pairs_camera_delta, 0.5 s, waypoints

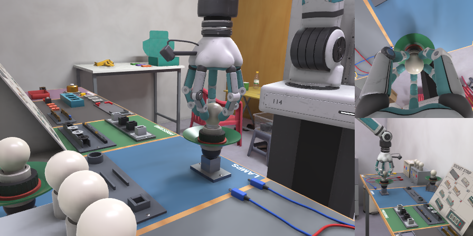R 74 -15 587, -1 96 27, 63 -20 75, 44, tips 0 -29 146, 28 -9 146, 18 25 147, -18 25 146, -28 -9 147. Camera 289, 2 -96 -28

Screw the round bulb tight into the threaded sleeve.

position x=+0 y=-1 z=+0 rotation rx=+0.7 ry=-37.0 rz=-10.5 grip=+11 thumb thumb_x=+0 thumb_y=-5 thumb_z=+0 index index_x=+6 index_y=-3 index_z=+0 middle middle_x=+3 middle_y=+4 middle_z=+0 ring ring_x=-3 ring_y=+4 ring_z=+0 little little_x=-7 little_y=-3 little_z=+0
